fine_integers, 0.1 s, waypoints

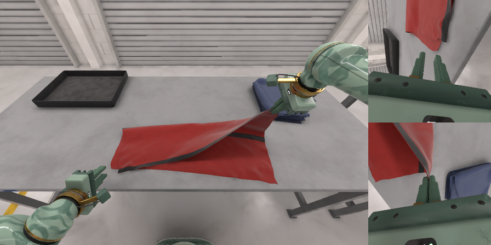R 513 -316 1005, 31 0 -95, 95 1 31, 2. L 349 283 862, 81 -1 -59, -59 0 -81, 20. Base. Head 0 49. Camera 152 0 1350, 66 0 -75, 0 -100 0
51301,-31609,100522,20363,20657,3306,195,34950,28302,86246,-16493,16620,-8487,2041,0,0,0,-18,8504

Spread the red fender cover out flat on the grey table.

51179,-31588,103096,20368,20659,3302,21,35006,28245,88713,-16484,16591,-8520,2041,-37,6,0,-46,8500
